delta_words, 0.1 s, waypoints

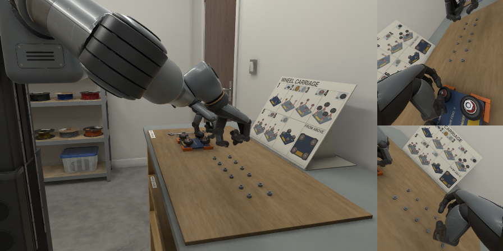R 122 244 764, 0 100 0, 93 0 38, 8, tips 17 29 108, 25 64 109, 6 43 75, -13 40 66. L 67 296 1031, -1 100 1, -90 -1 43, 7, tips 18 -29 107, 25 -63 109, 6 -44 75, -13 -40 67. Base. Camera 1243, 0 23 97, 100 0 0

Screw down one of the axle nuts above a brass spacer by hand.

R down 1 open 1t499499500i499500500m500500500r500500499 L away 2 ccw 40 open 1t500500500i500500501m500500499r500500499 B500500500
